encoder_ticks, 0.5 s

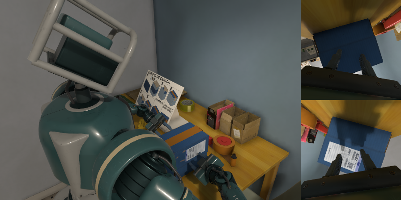R joints 41 54 -76 108 -58 16 74, 416 -56 104, 28 89 -36, -86 7 -51, 51. L joints 34 60 -60 94 -41 45 53, 436 162 103, 16 -92 -37, 86 -5 50, 50. Torso joints 394. Base. Camera -82 -497 756, 48 74 -46, 82 -57 -7
2511,2661,1186,3281,1392,2235,2889,51,2433,2725,1364,3123,1584,2563,2650,50,394,0,0,2048

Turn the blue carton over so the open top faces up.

2514,2661,1185,3281,1392,2237,2890,51,2433,2725,1364,3123,1584,2563,2648,50,394,0,0,2048
